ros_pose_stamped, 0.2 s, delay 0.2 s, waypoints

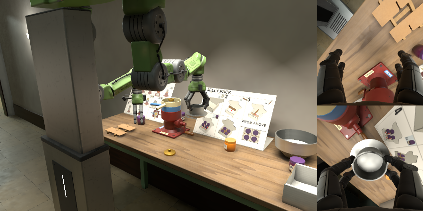R 569 -108 981, 0 0 -100, 81 -59 0, 65, tips 19 -41 146, 18 40 146, -18 40 146, -18 -41 147. L 412 197 905, 0 0 -100, 72 70 0, 126, tips 18 74 147, 18 -74 147, -18 -74 147, -18 74 147. Base. Camera -495 -734 1344, 73 62 -27, 64 -77 -3
right_pose: {position: {x: 0.5695, y: -0.1081, z: 0.9811}, orientation: {x: 0.892, y: 0.452, z: 0.000, w: 0.000}}
right_gripper: {position: 0.0654}
right_thumb: {thumb_x: 0.0186, thumb_y: -0.0414, thumb_z: 0.1464}
right_index: {index_x: 0.0184, index_y: 0.0400, index_z: 0.1464}
right_middle: {middle_x: -0.0184, middle_y: 0.0403, middle_z: 0.1464}
right_ring: {ring_x: -0.0184, ring_y: -0.0411, ring_z: 0.1465}
left_pose: {position: {x: 0.4115, y: 0.1967, z: 0.9049}, orientation: {x: -0.388, y: -0.922, z: 0.001, w: 0.001}}
left_gripper: {position: 0.1261}
left_thumb: {thumb_x: 0.0185, thumb_y: 0.0738, thumb_z: 0.1468}
left_index: {index_x: 0.0184, index_y: -0.0742, index_z: 0.1467}
left_middle: {middle_x: -0.0184, middle_y: -0.0735, middle_z: 0.1470}
left_ring: {ring_x: -0.0184, ring_y: 0.0743, ring_z: 0.1466}
base: {forward: 0.0000, left: 0.0000, turn_left: 0.000}

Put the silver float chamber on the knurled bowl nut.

right_pose: {position: {x: 0.5840, y: -0.0496, z: 1.0557}, orientation: {x: 0.817, y: 0.576, z: -0.003, w: -0.001}}
right_gripper: {position: 0.0510}
right_thumb: {thumb_x: 0.0184, thumb_y: -0.0275, thumb_z: 0.1445}
right_index: {index_x: 0.0184, index_y: 0.0184, index_z: 0.1427}
right_middle: {middle_x: -0.0184, middle_y: 0.0197, middle_z: 0.1434}
right_ring: {ring_x: -0.0184, ring_y: -0.0192, ring_z: 0.1434}
left_pose: {position: {x: 0.4114, y: 0.1967, z: 0.9050}, orientation: {x: -0.388, y: -0.922, z: 0.001, w: 0.001}}
left_thumb: {thumb_x: 0.0185, thumb_y: 0.0737, thumb_z: 0.1468}
left_index: {index_x: 0.0184, index_y: -0.0741, index_z: 0.1468}
left_middle: {middle_x: -0.0184, middle_y: -0.0726, middle_z: 0.1470}
left_ring: {ring_x: -0.0184, ring_y: 0.0738, ring_z: 0.1466}
base: {forward: 0.0000, left: -0.0003, turn_left: 0.000}
